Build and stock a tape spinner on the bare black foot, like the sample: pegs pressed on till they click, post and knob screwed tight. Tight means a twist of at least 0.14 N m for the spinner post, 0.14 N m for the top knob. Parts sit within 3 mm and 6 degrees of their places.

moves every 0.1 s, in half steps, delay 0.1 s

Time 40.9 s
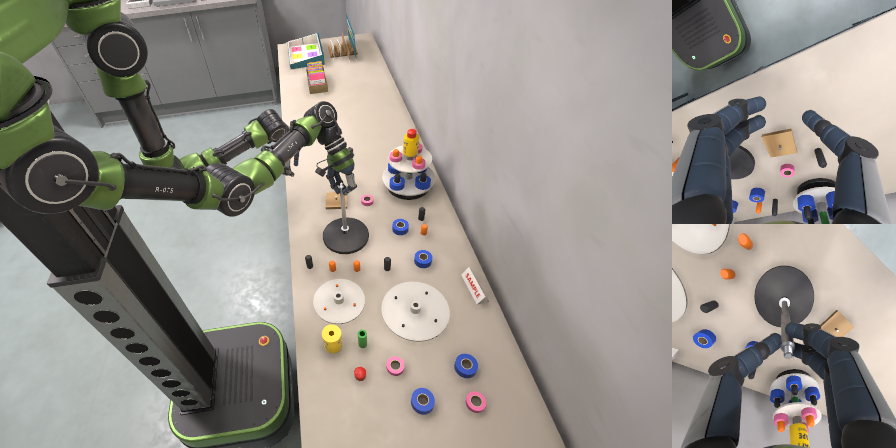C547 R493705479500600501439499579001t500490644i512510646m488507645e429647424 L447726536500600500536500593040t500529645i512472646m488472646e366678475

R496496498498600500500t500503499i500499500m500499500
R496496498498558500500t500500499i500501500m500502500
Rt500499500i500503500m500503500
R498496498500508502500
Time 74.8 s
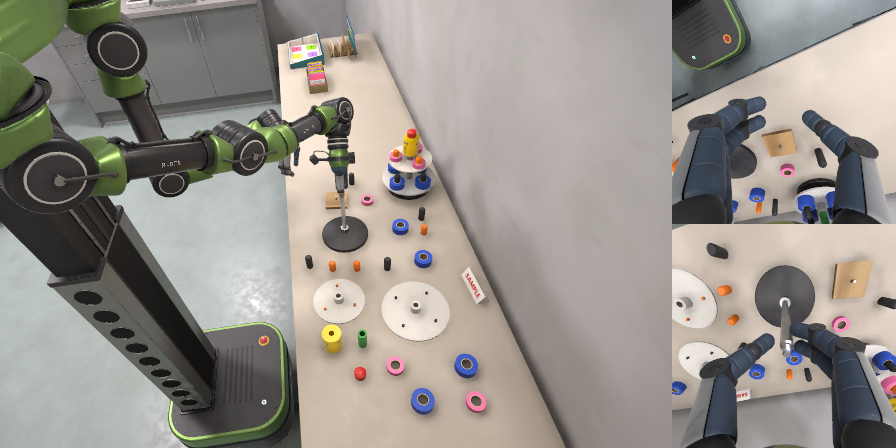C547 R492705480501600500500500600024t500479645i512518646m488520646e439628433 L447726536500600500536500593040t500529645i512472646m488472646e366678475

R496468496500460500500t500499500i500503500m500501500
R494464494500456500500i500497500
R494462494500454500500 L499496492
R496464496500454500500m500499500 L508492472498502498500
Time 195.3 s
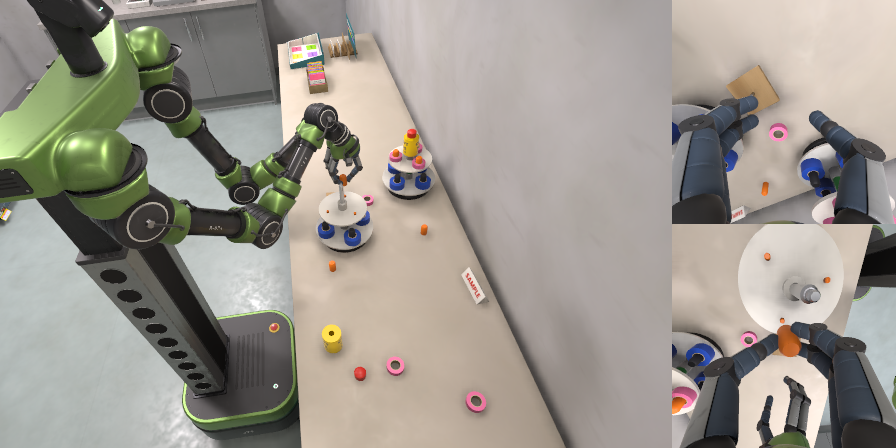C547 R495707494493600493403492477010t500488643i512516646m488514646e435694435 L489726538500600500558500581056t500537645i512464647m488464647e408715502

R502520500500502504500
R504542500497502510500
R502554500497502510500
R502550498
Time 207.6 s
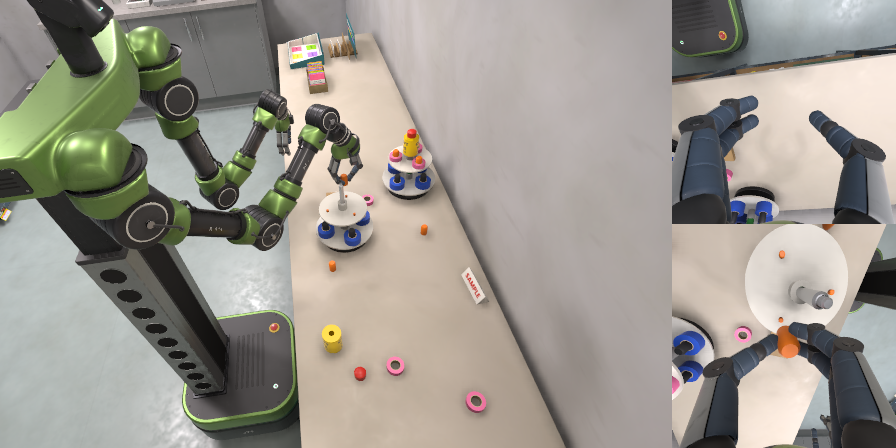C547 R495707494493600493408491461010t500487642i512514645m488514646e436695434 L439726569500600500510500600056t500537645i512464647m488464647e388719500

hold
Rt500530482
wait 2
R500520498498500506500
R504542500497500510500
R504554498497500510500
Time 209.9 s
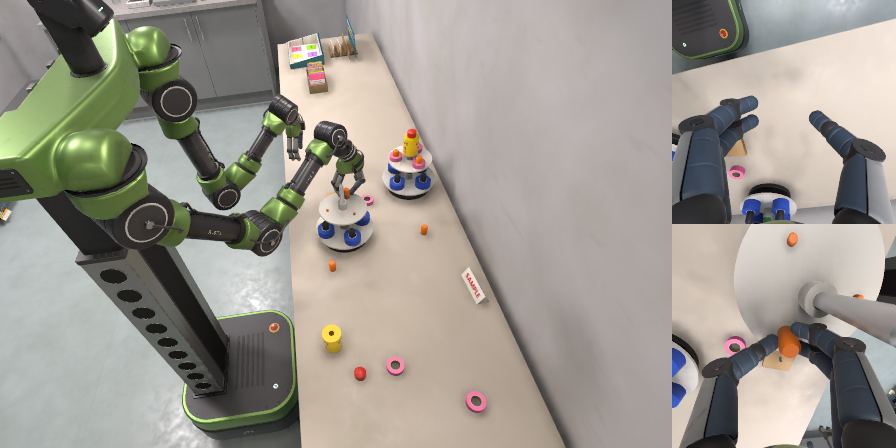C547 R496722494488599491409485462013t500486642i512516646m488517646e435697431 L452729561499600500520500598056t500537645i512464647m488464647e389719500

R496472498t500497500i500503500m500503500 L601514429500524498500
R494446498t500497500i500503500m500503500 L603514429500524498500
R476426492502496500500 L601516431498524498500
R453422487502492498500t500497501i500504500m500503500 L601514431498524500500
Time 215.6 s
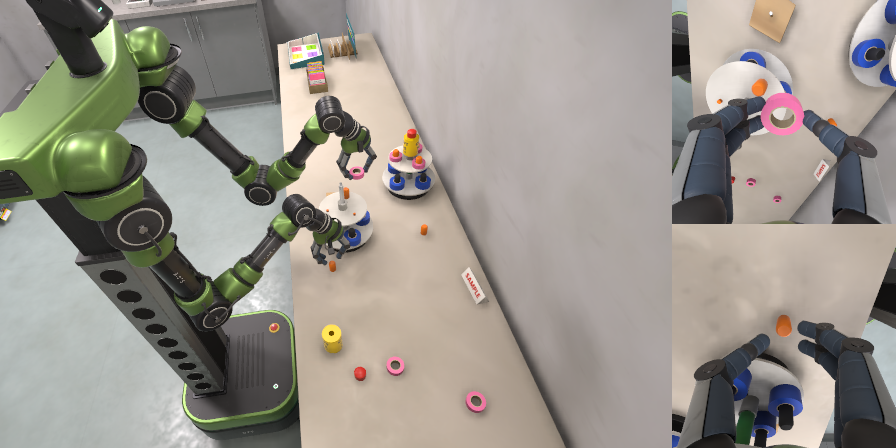C547 R481742444500600500403500478030t500476645i512523647m488523646e402719390 L505701495500600501594500533038t500527645i512472646m488473646e428707492

L498504498500504500500
hold
hold
hold
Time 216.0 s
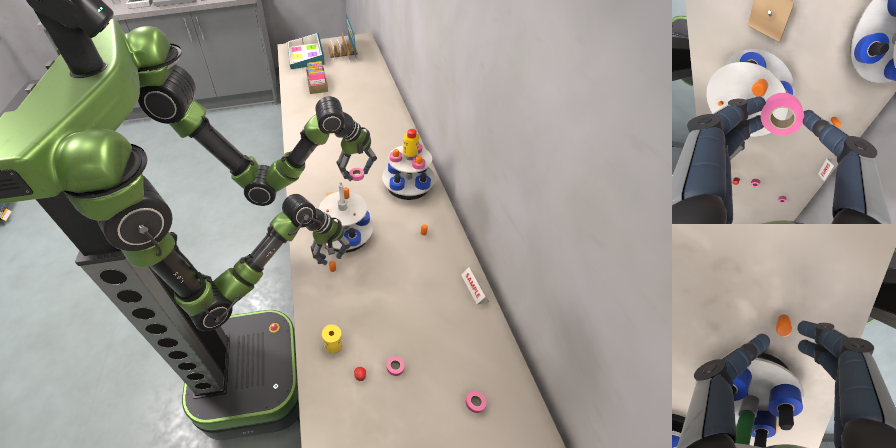C547 R481742444500600500403500478030t500476645i512523647m488523646e402719390 L505702495500600500595500531038t500527645i512472646m488473646e428707492

hold
L498500502
hold
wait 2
L476514496
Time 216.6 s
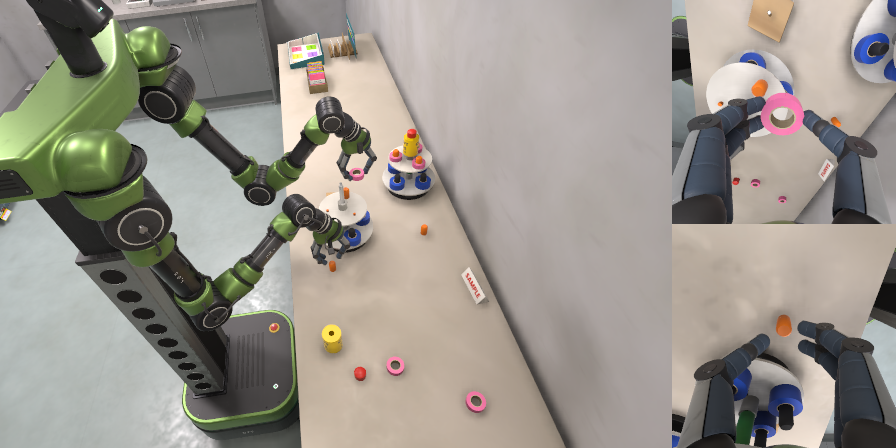C547 R481742444500600500403500478030t500476645i512523647m488523646e402719390 L505702495500600500595500531038t500527645i512472646m488473646e427707492

L456530493
L445540490500498500500
L449540491
L466540494
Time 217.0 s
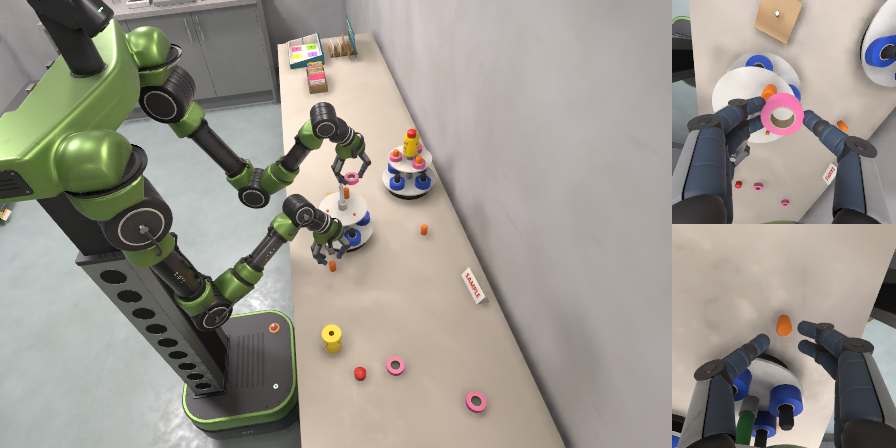C547 R481742444500600500403499478030t500476645i512523647m488523646e402719390 L499706494500600500595500531038t500527645i512472646m488473646e421711492

L484542497500500502500
L494546500
L498552500
L498548500
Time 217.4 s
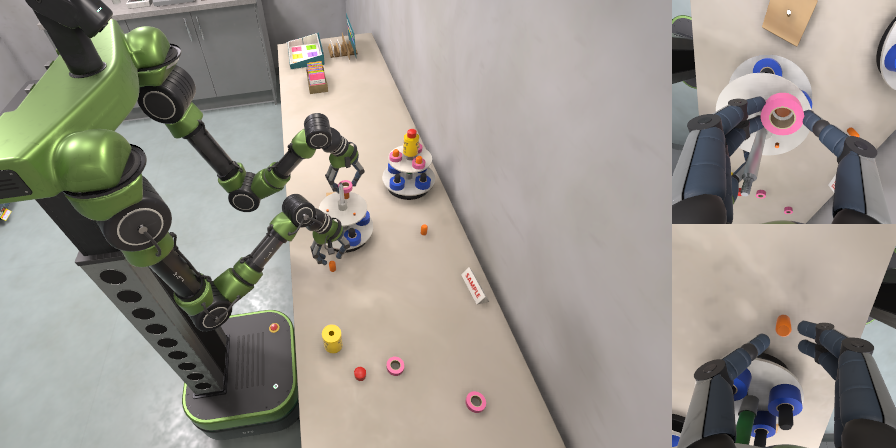C547 R481742444500600500403500478030t500476645i512523647m488523646e402719390 L495714493499600500595501531038t500527645i512472646m488473646e413714492

L498540500
L498524500
L498512500
hold
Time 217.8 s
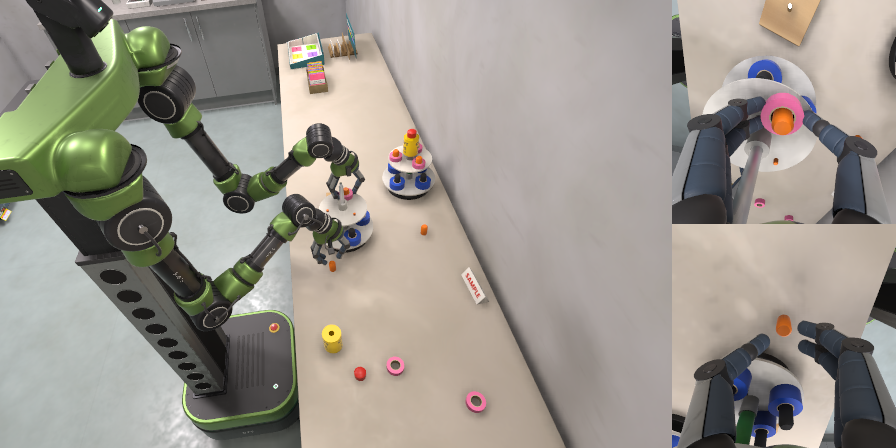C547 R481742444500600500403500478030t500476645i512523647m488523646e402719390 L495722493499600500595501531038t500527645i512472646m488473646e408715492

hold
hold
R500516500500498500500 L498496500t500493498i500507498m500507498
R500534502 L498492500t500498500i500503500m500502500
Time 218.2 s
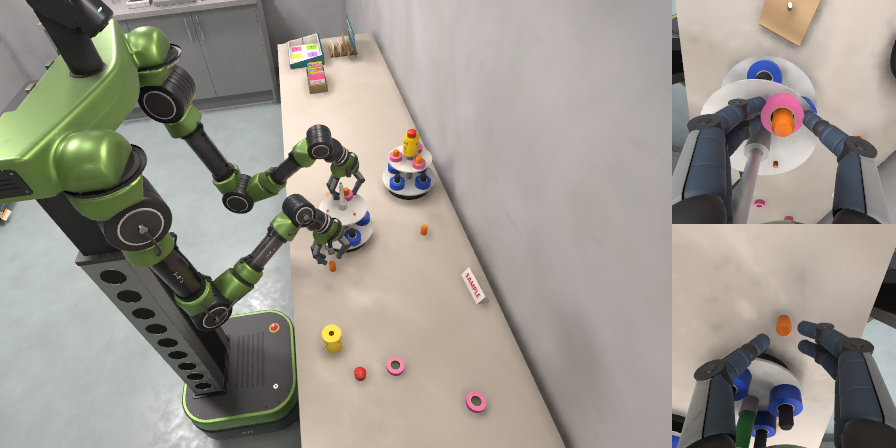C547 R481742444500600500403500478030t500476645i512523647m488523646e402719390 L495722493499600500595501531038t500527645i512472646m488473646e408715492

R500550502502498498500 L498474502t500501500i500499500m500499500
R500552502t500503500i500495499m500497500 L495456508500496500500t500502500i500498500m500498500
R500544500t500511500i500489499m500489500 L490458527500490500500t500503500i500496500m500496500
R498532500500500500500t500509497i500492497m500493498 L485470543500484500500t500504500i500496500m500496500
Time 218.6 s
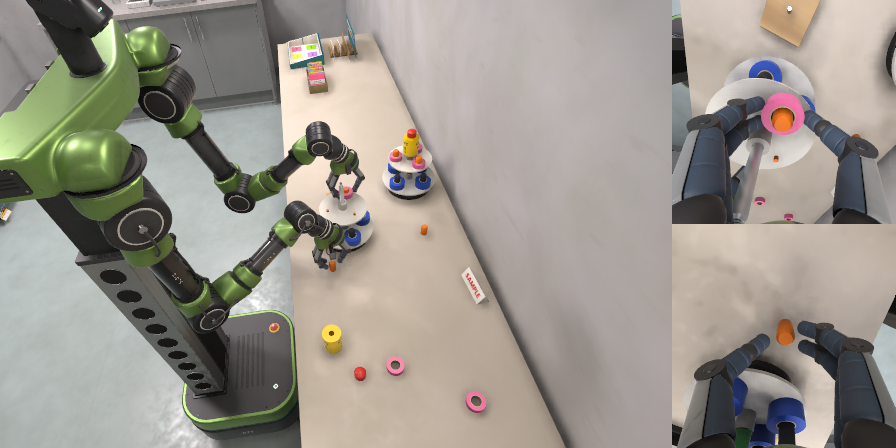C547 R482750444500600500403500477029t500476645i512522647m488522646e400719388 L495719494499600500595501532041t500529645i512471647m488471647e410715492

R498516500t500501500i500498500m500499500 L485486539t500511500i500490500m500488500
Rt500501500i500499500m500499500 L491494521500492500500m500490500
Rt500517494i500488496m500487496 Lm500493500
Rt500531483i500476489m500475489 Lm500498500
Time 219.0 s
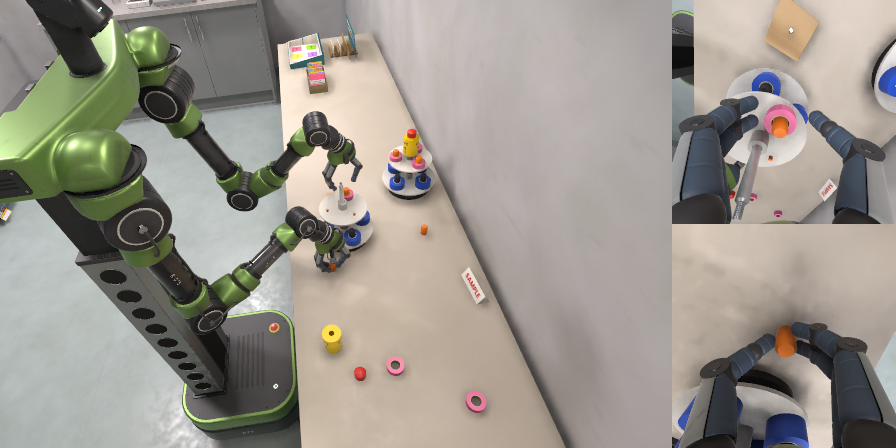C547 R482754444500600500403500477018t500482645i512516646m488517646e399719388 L493715500499600500592501539059t500538645i512463647m488462647e411714494

Rt500535477i500471485m500471485
Rt500532479m500470485
Rm500469484
Rt500530481
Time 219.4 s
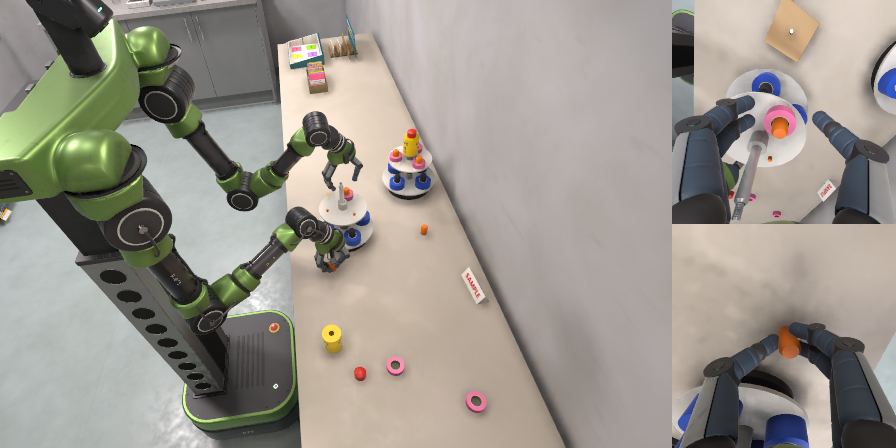C547 R482754444500600500403500477010t500488642i512514645m488515646e399719387 L493715500499600500592501539064t500541645i512460647m488460647e411714494

hold
R498496500 L495500508500498498500
R498476500 L485500543500486498500
R498448500 L472502586500470500500t500496500i500504500m500504500
R500416500 L464504618500460500500t500488500i500512500m500512500
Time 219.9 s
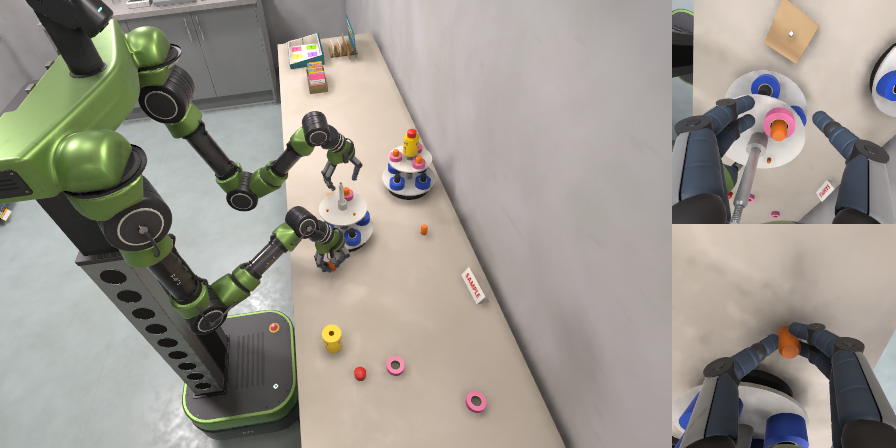C547 R482753444500600500403500477010t500488642i512514645m488515646e399719388 L492715502499600500591500541064t500541645i512460647m488460647e410715494

R500396502500498502500 L459506628500456500500t500488500i500512500m500512500
R502384506 L459506630502456500500t500488500i500512500m500512500
R509382517502496504500 L459504630502456500500t500495499i500504499m500504499
R522394536502494506500 L459504628502456500500t500482494i500514496m500514496
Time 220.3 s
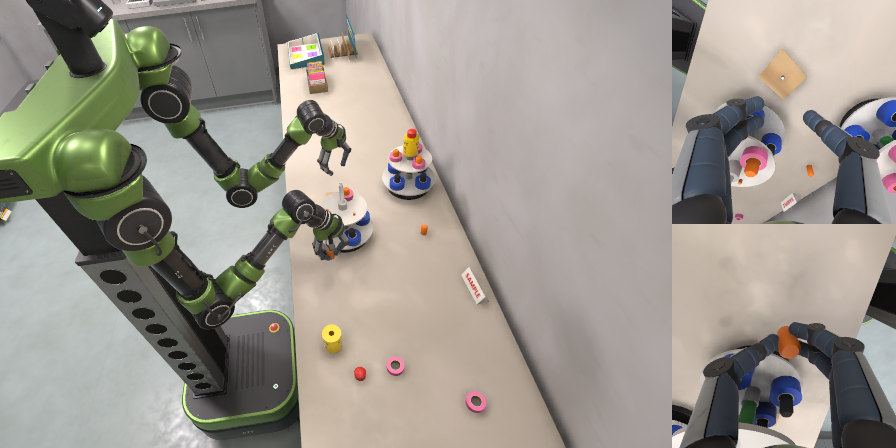C547 R482736445500600500403500476010t500488642i512514645m488515646e405718392 L486716524500600499577501564040t500529645i512472647m488472647e408715500

R534408558502492506500 L459504628502456500500t500496499i500504499m500504499
R545426577501490508500 L459506628502456500500t500484495i500513497m500514497
R550438586501490508500 L462510626502456500500t500507503i500497502m500497502
R547450581501492508500 L467524608502460498500t500507503
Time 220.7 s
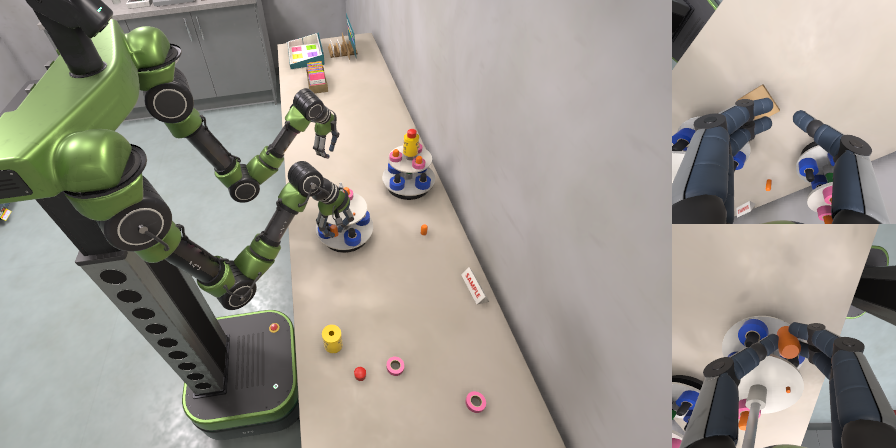C547 R487719454496600501404496472010t500488642i512514645m488515646e419714404 L479717548500600499557501582019t500517642i512481645m488481645e407715506

R539458571502494506500 L472540582502466498500
R529468550502494502500 L481544549502476500500i500497501
R520478533 L489538521502486500500
R509488515502498500500 L496524504
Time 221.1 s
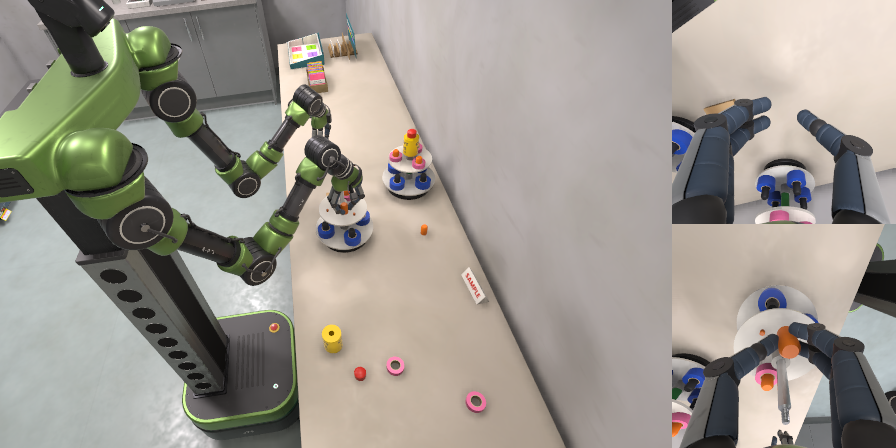C547 R495711468491600501406492467010t500488642i512514645m488515646e431706416 L474724565500600499538500593029t500524645i512478646m488478646e406715510

hold
R500498500502500500500
hold
Rt500530482i500471484m500469483
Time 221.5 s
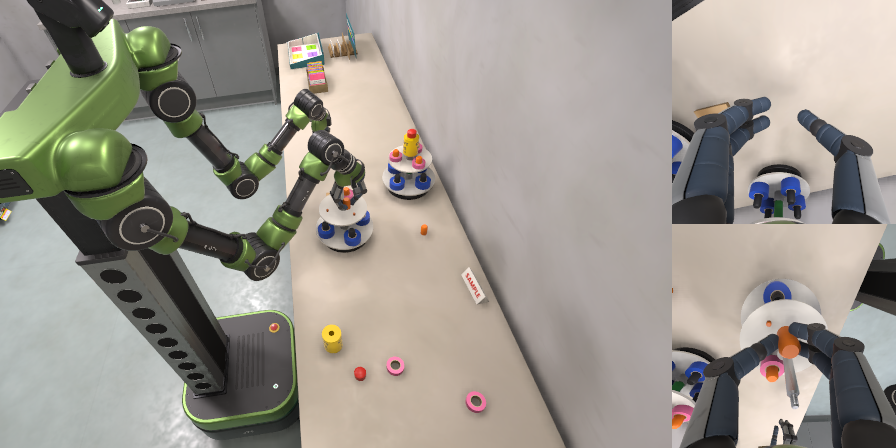C547 R497710470491600502406492466010t500488642i512514645m488515646e433705417 L474727565500600500535500594029t500524645i512477647m488477647e405715509

hold
hold
L498496496
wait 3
B500499500
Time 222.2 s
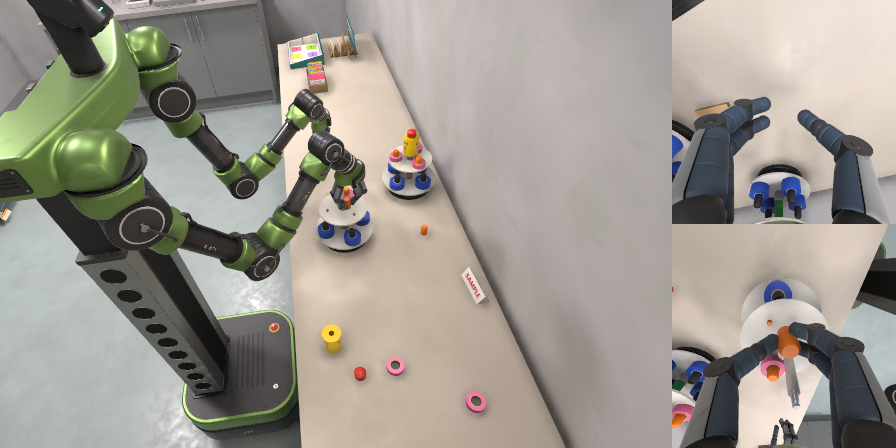C547 R497710470491600502406493466010t500488642i512514645m488515646e433705417 L474727565500600500535500594029t500524645i512477647m488477647e405715509

B500492500
B500478500
B500463500
B500451500
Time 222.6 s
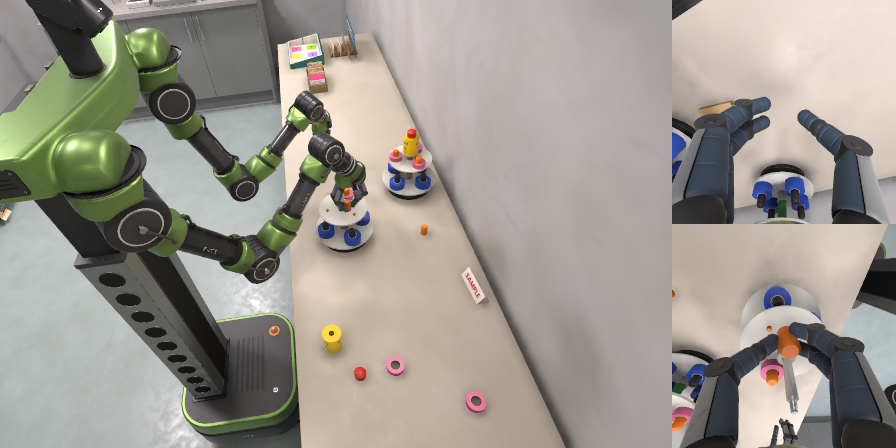C547 R497710466491600502406492466010t500488642i512514645m488515646e433705413 L475727561500600499535500594029t500524645i512477647m488477647e405715505

Rt500529483m500468482 B501444500
B501443500
B500448500
L497502508 B500457500
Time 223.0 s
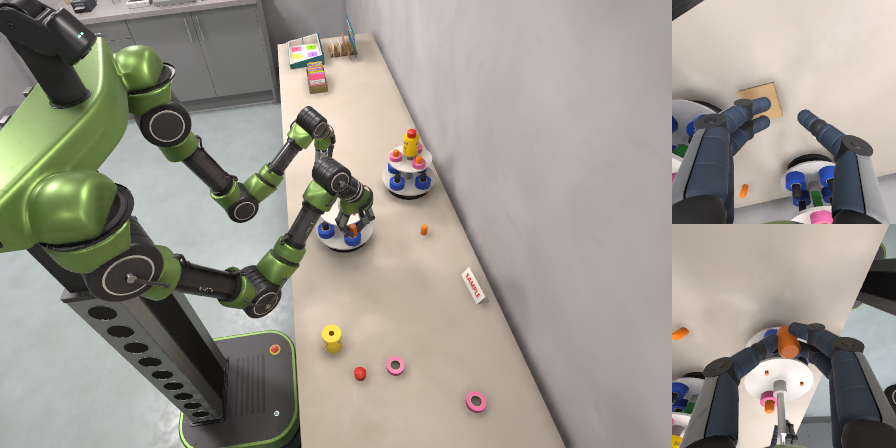C547 R501710439491600503406493466010t500487643i512513645m488515645e437705390 L478726534500600501535499594029t500524645i512477647m488477647e408715482

B500470500
R495498508 B500485500
hold
hold
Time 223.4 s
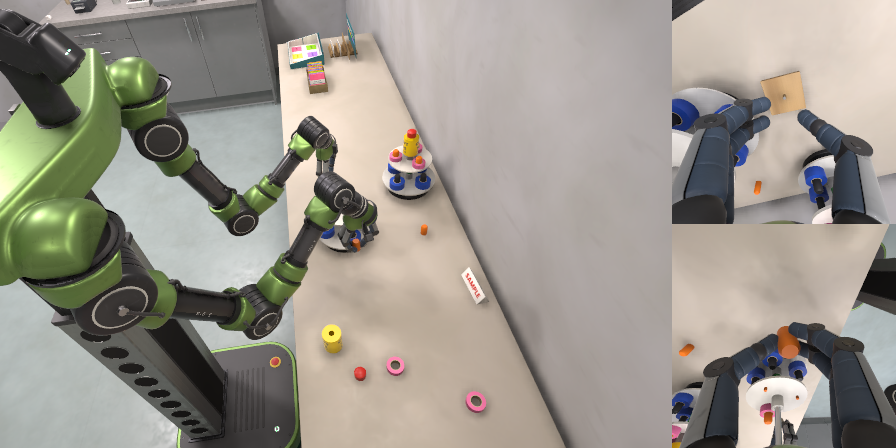C547 R502710428491600503406493466010t500487643i512513645m488515645e438705377 L480726524500600501535499594029t500524645i512477647m488477647e410715468

hold
hold
hold
R499496518 B500500500
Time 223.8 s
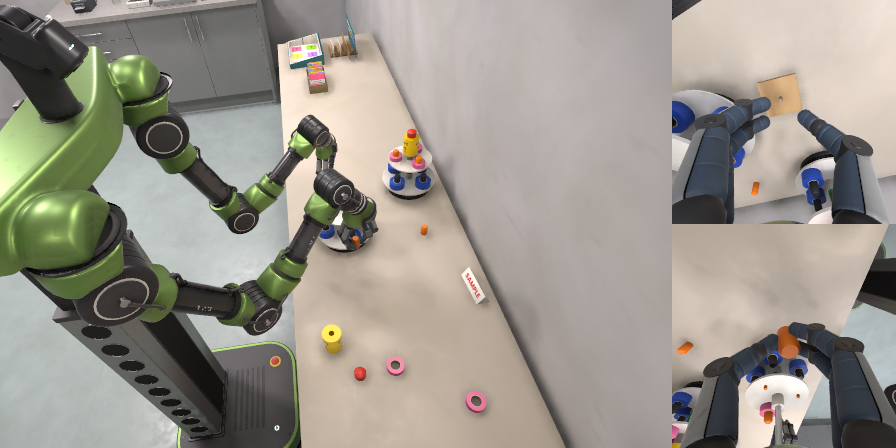C547 R502710430491600502406493466010t500487643i512513645m488515645e438705377 L479727526500600500535500594029t500524645i512477647m488477647e410715469

R496492554500498500500
R496488594500496500500
R494488616500494500500
R496486626500494500500
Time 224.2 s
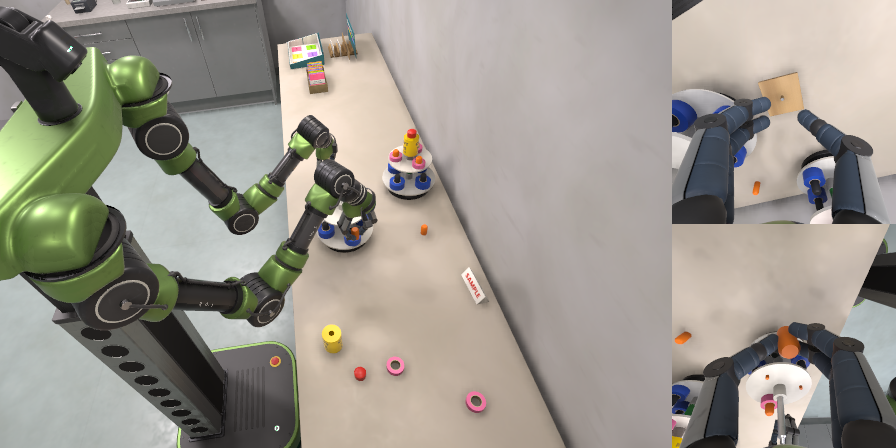C547 R502709441491600502407492465010t500487643i512513645m488515645e440702382 L479726525500600500535500594029t500524645i512477647m488477647e410715469

R496486626502494500500
R496492614502494500500
R495500598
R495510570
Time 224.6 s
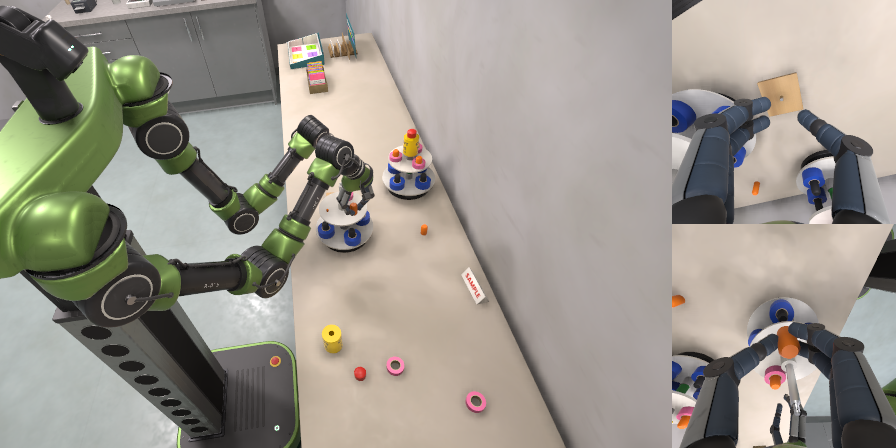C547 R502707463490600501408491461010t500487643i512513645m488515645e443693395 L479726525500600500535500594029t500524645i512477647m488477647e410715469

R497516542502498498500
R497514518
hold
hold
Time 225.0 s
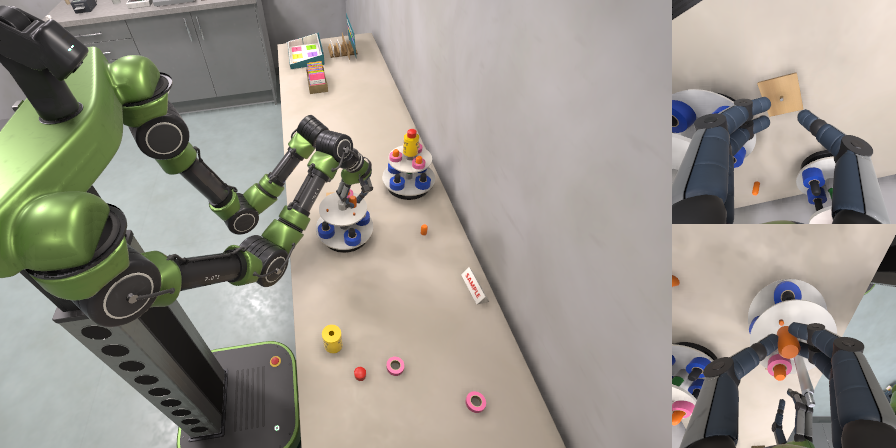C547 R501710471491600502409492460010t500487643i512513645m488515645e443688400 L479727525500600500535500594029t500524645i512477647m488477647e410715469

Rt500529484
hold
hold
hold
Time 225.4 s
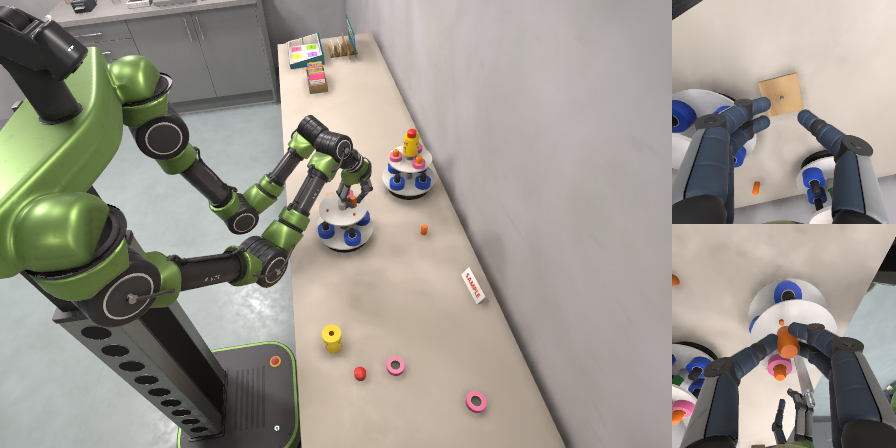C547 R501710471491600502409492460010t500487643i512513645m488515645e443689400 L479727525500600500535500594029t500524645i512477647m488477647e410715469

R502514500500500504500
R506532500499500510500
R506542500
R502540500500500506500
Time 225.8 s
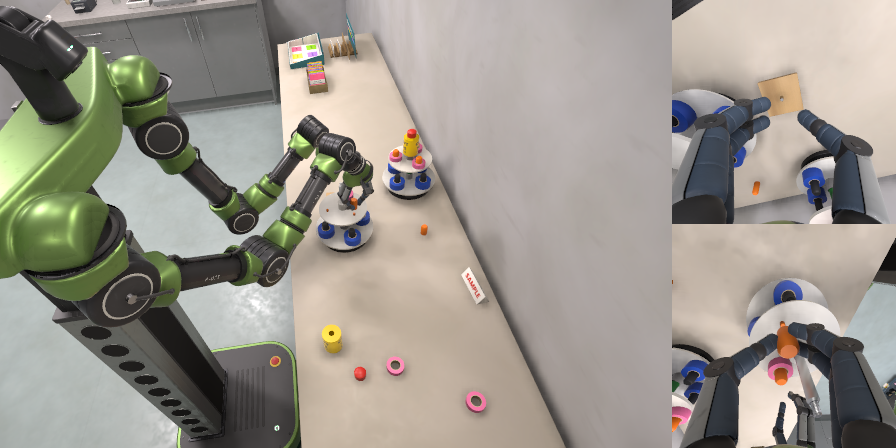C547 R502714471487599502409489460010t500487643i512513645m488515645e443688400 L479726525500600500535500594029t500524645i512477647m488477647e410715469

R498538502
R494538500
R494534500
R496530498
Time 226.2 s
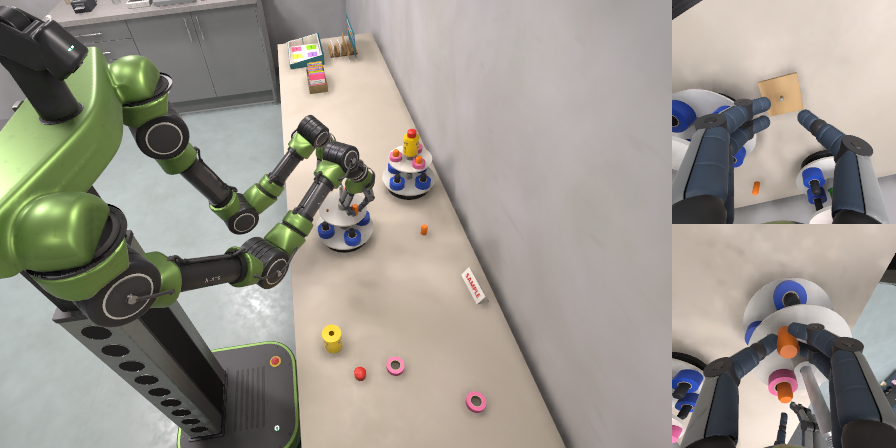C547 R502720472486599502409488460010t500487643i512513645m488514645e443689399 L479726525500600500535500594029t500524645i512477647m488477647e410715469

R496528498
hold
Rt500533478i500474486m500472486
hold
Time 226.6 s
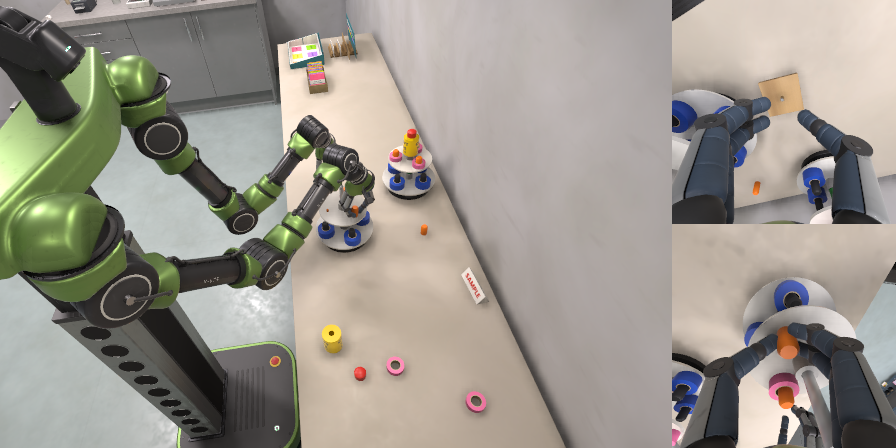C547 R502722472486599502409488460009t500487643i512513645m488514645e443689399 L479726525500600500535500594029t500524645i512477647m488477647e410715469

hold
R496506496t500531481i500472486m500470485
R496496494t500524487i500478490m500477490
R496494496t500509496i500492497m500492497
Rt500499500i500501500m500501500
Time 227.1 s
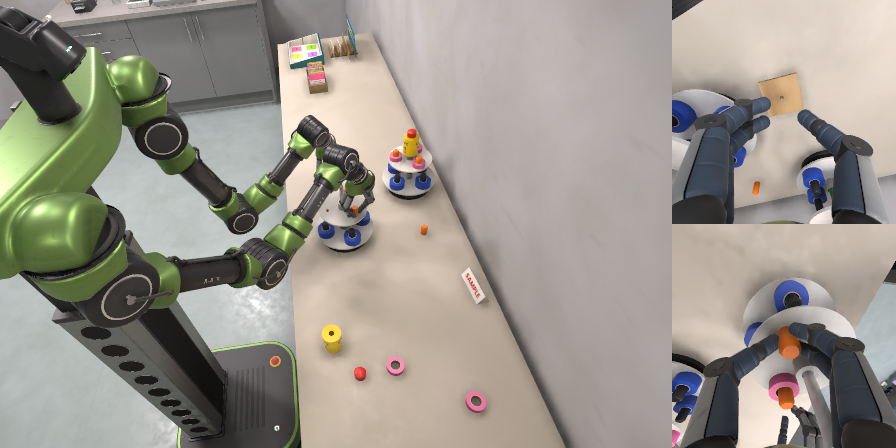C547 R502722472486599502409488460010t500488642i512514645m488516646e443689399 L479727525500600500535500594029t500524645i512477647m488477647e410715469

Rt500498500i500502500m500502500
R496494496t500498500i500503500m500503500
R496474496t500497500i500503500m500503500
R500452494i500503500
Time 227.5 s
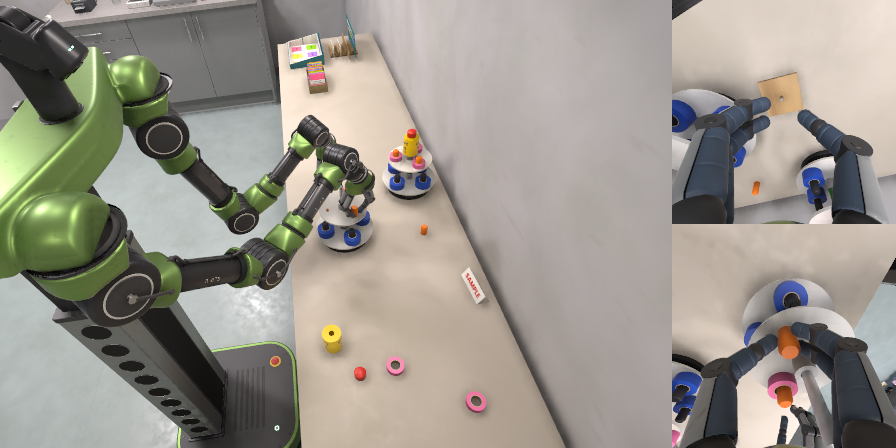C547 R502721472486599501409487460016t500485643i512516645m488519646e443689399 L479726525500600500535500594029t500524645i512477647m488477647e410715469

R507444484500502498500
R514454467498504498500t500498501i500503500m500502500
R528478440498508498500t500496501
R540500412498512498500t500492502i500506501m500505500
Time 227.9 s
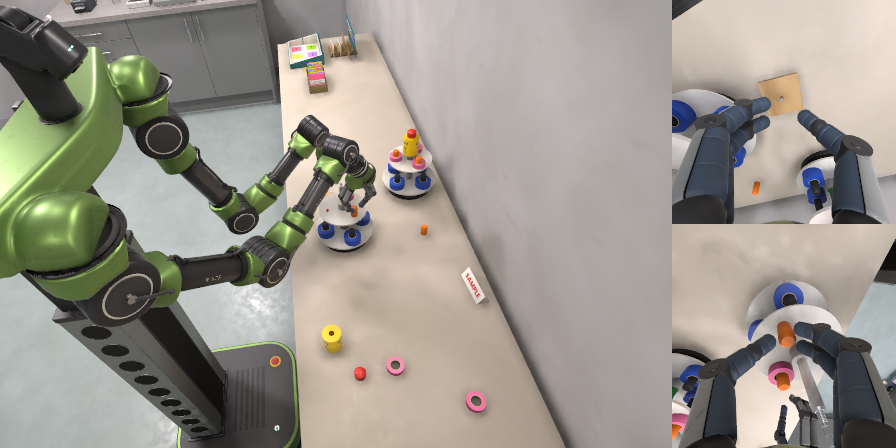C547 R503713470487599501409488461021t500482643i512519645m488521646e444688399 L479727525500600500535500594029t500524645i512477647m488477647e410715469

R551516393500516498500t500484502i500514501m500513500
R554522383498516498500t500484501i500514501m500514500
R556524381498516498500i500511500
R556524381498516496500m500505500
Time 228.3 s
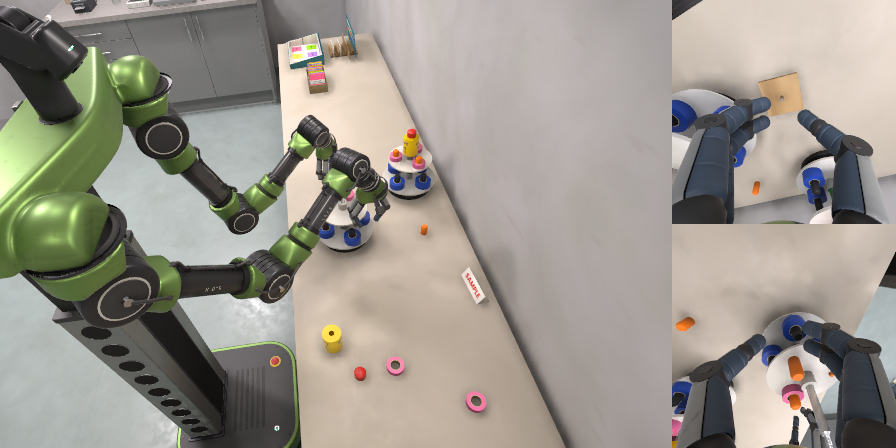C547 R512715453488599502405489469046t500468645i512531646m488531646e446694390 L479726525500600500535500594029t500524645i512477647m488477647e410715469

R556522381498518496500t500498500
R556522381498518496500i500501500
R556522381498518498500
R558522382498516496500
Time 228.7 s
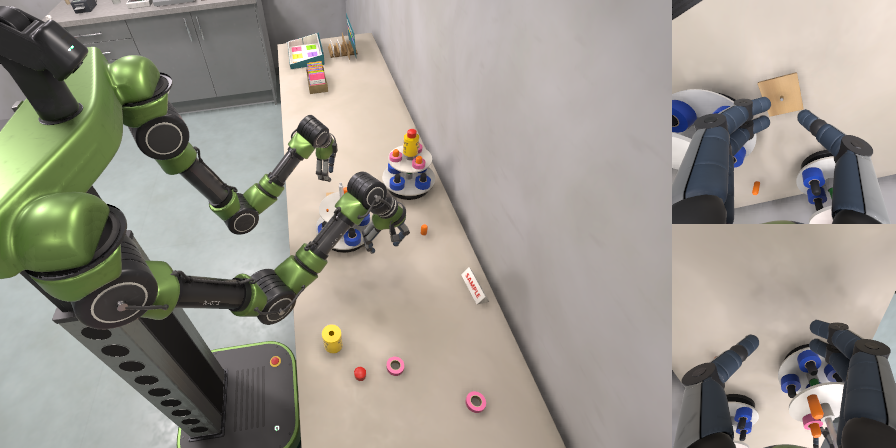C547 R522719432490599502403491480056t500463645i512536646m488536646e448699380 L479726525500600500535500594029t500524645i512477647m488477647e410715469

R558522382496516496500
R558522382496518496500
R556522381498518496500
R556524381498518496500
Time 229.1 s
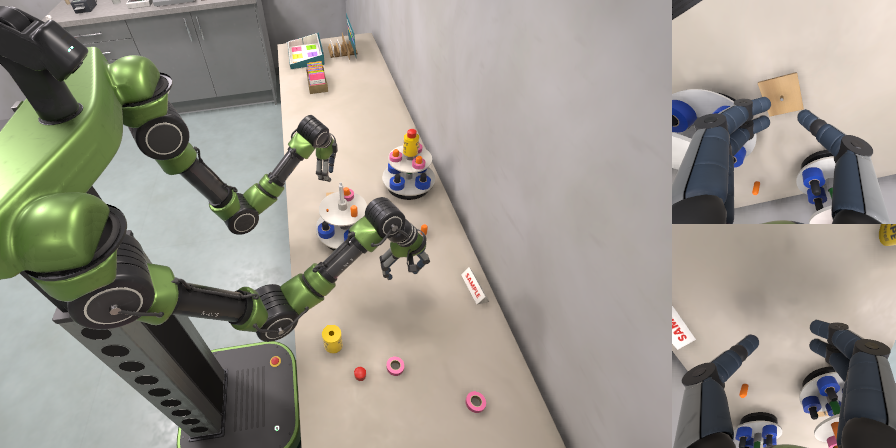C547 R533723411492600502401492490056t500463645i512536646m488536646e450701371 L479726525500600500535500594029t500524645i512477647m488477647e410715469

R556522381498516496500
R556522381498516496500
R556522381498516496500
R556522383498518496500
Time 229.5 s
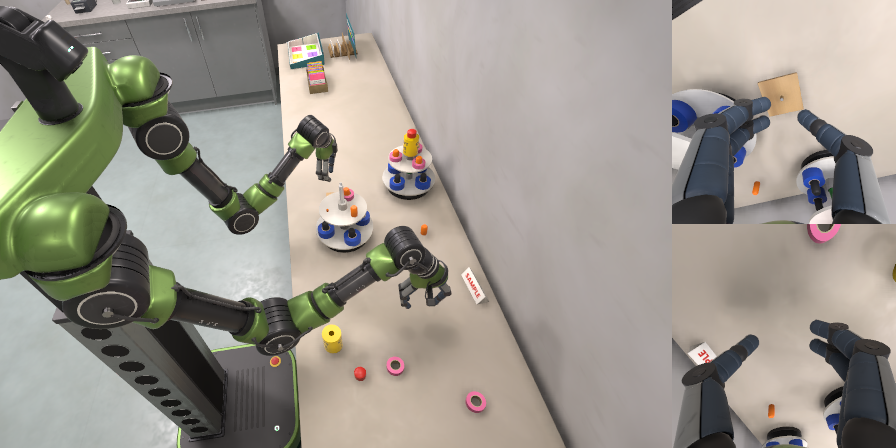C547 R544728390494600502400494501056t500463645i512536646m488536646e453702362 L479726525500600500535500594029t500524645i512477647m488477647e410715469

R558522384498518496500
R556522381498518496500
R556522381498516496500
R556522381498516496500
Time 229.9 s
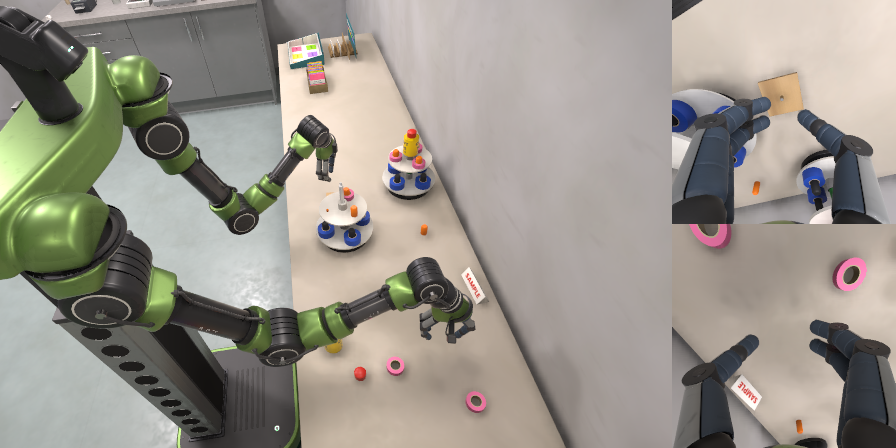C547 R554732369496600502401496512056t500463645i512536646m488536646e457700355 L479726525500600500535500594029t500524645i512477647m488477647e410715469

R556526383496518496500
R554530387496518496500
R544540405498516496500
R535550424498512496500
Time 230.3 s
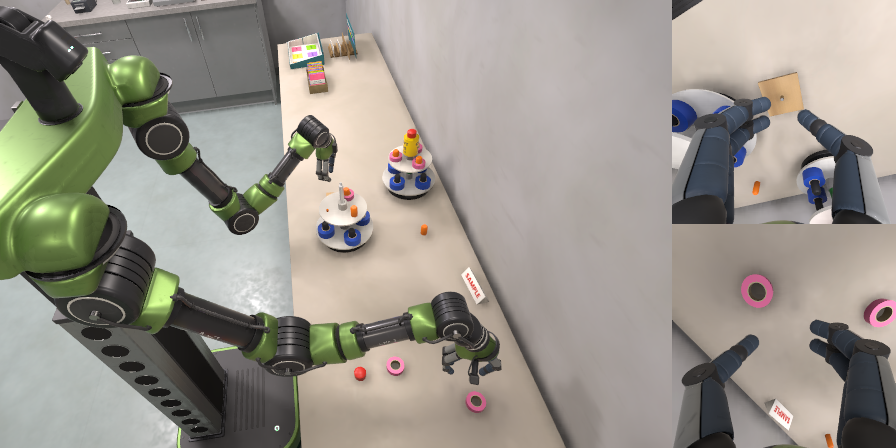C547 R565737348498600501403498522056t500463645i512536646m488536646e463696347 L479726525500600500535500594029t500524645i512477647m488477647e410715469

R519550455498508496500
R507542478
R500524494500502498500
R498510498
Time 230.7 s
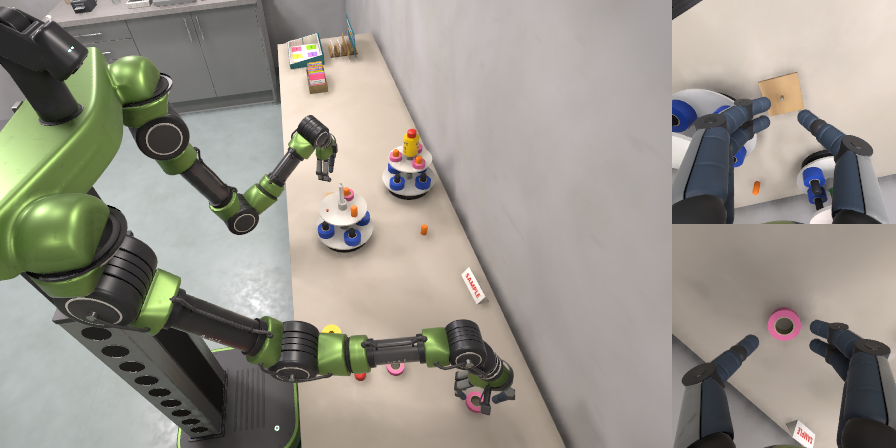C547 R570746338500600500404500528056t500463645i512536646m488536646e466693344 L479726525500600500535500594029t500524645i512477647m488477647e410715469

hold
hold
R498518500
R496538502t500504500i500496500m500496500
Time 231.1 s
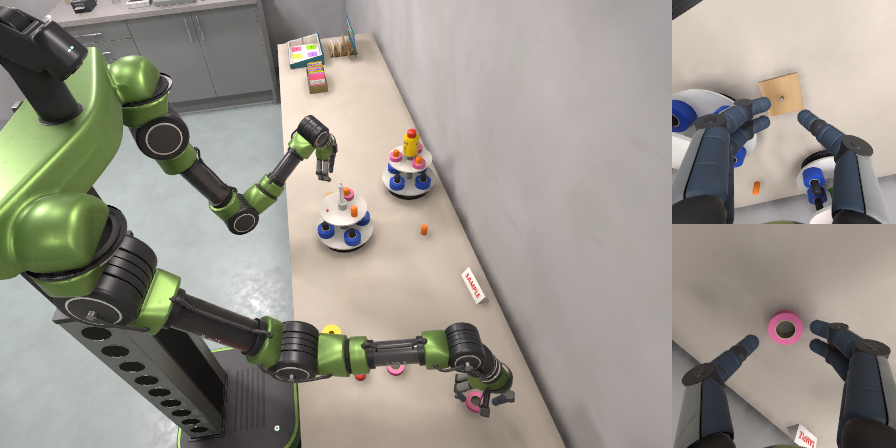C547 R570747337500600500404500529056t500463645i512536646m488536646e466693343 L479726525500600500535500594029t500524645i512477647m488477647e410715469

R496544502498502500500t500511500i500489500m500489500
R496536502t500503500i500498500m500498500
R498520500t500502500i500498500m500498500
R498508500500500500500t500501500i500499500m500499500
